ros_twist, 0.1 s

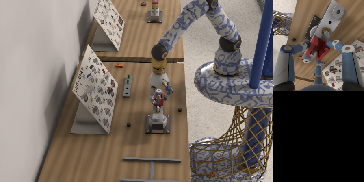R 424 320 1022, 1 0 -100, 100 0 1, 51, tips 0 -33 146, 29 17 146, -30 17 146. Base. Camera 408 1770 2142, 7 -80 -60, -100 -7 -2

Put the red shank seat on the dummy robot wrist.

twist: {linear: {x: 0.001, y: 0.001, z: -0.020}, angular: {x: 0.01, y: -0.04, z: 0.04}}
gripper: {position: 0.037}
thumb: {thumb_x: 0.000, thumb_y: 0.000, thumb_z: 0.000}
index: {index_x: 0.000, index_y: 0.000, index_z: 0.000}
middle: {middle_x: 0.000, middle_y: 0.000, middle_z: 0.000}
cmd_vel: {linear: {x: 0.000, y: 0.000}, angular: {z: 0.00}}
